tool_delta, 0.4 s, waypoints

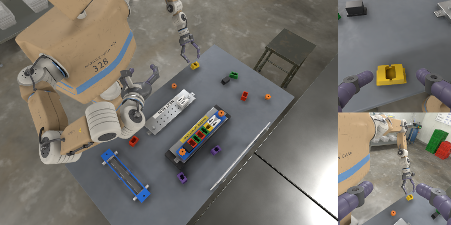R -89 565 471, 6 27 96, 97 -23 1, 55, tips 0 -36 146, 0 35 147. L 147 1002 923, 37 67 -64, -86 0 -51, 55, tips 0 36 146, 0 -36 146. Base. Camera 1062, 0 88 48, 100 0 0

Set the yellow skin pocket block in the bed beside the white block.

R500500500500500500501t500499500i500501500 L493493499504503497501t500500500i500500500 B500500500
